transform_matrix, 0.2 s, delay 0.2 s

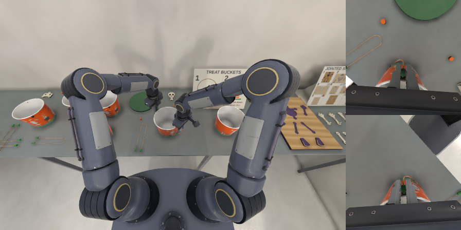R 406 -51 141, 0 0 -100, -75 66 0, 10. L 550 114 141, 1 0 -100, 76 -65 0, 10. Base. Head 0 54. Camera 46 0 777, 58 0 -81, 0 -100 0
right matrix: -0.657 -0.754 -0.003 0.406 -0.754 0.657 0.001 -0.051 0.001 0.003 -1.000 0.141; gripper: 0.010
left matrix: 0.654 0.756 0.005 0.550 0.756 -0.654 -0.001 0.114 0.003 0.004 -1.000 0.141; gripper: 0.010
base: 0.000 0.000 0.000
head: -0.002 0.950

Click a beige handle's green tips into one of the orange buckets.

right matrix: -0.657 -0.754 -0.002 0.409 -0.754 0.657 0.002 -0.048 0.000 0.003 -1.000 0.140; gripper: 0.000
left matrix: 0.654 0.756 0.005 0.547 0.756 -0.654 -0.001 0.111 0.002 0.004 -1.000 0.140; gripper: 0.000
head: -0.001 0.950
